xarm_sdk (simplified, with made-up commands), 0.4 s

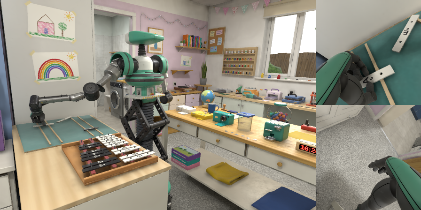R 316 -242 64, -24 -14 -96, 97 1 -24, 96, tips 15 -12 123, 21 106 124, 4 106 125, -13 107 122, -28 104 102. L 264 669 13, -3 -20 -98, -98 18 -1, 8, tips 17 -30 107, 18 -62 108, 6 -44 74, -10 -40 66, -22 -39 59. Base. Camera -1146 1140 442, 64 -74 -20, -75 -66 3
right.set_servo_cartesian([315.9, -242.1, 63.8, -165.9, 7.7, 92.6])
right.set_gripper_position(850)
right.move_thumb(15.0, -12.1, 123.1)
right.move_index(21.1, 105.7, 124.2)
right.move_middle(4.0, 106.3, 125.3)
right.move_ring(-12.5, 106.7, 121.6)
right.move_little(-28.1, 104.4, 102.2)
left.set_servo_cartesian([263.9, 669.1, 13.4, -179.4, -11.5, -100.5])
left.set_gripper_position(69)
left.move_thumb(17.5, -30.0, 107.2)
left.move_index(18.0, -61.8, 108.1)
left.move_middle(6.4, -43.7, 74.0)
left.move_ring(-9.8, -39.9, 65.9)
left.move_little(-21.5, -38.8, 59.5)
base.move(0.0, 0.0, 0.0)

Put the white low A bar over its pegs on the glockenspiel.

right.set_servo_cartesian([315.9, -241.9, 64.0, -165.9, 7.7, 92.7])
right.move_thumb(14.9, -12.0, 123.1)
left.set_servo_cartesian([263.9, 669.2, 12.8, -179.3, -11.5, -100.5])
left.set_gripper_position(0)
left.move_thumb(18.0, -35.2, 103.7)
left.move_index(19.1, -53.9, 104.8)
left.move_middle(6.4, -43.8, 69.2)
left.move_ring(-9.8, -40.4, 61.1)
left.move_little(-20.5, -38.8, 56.5)
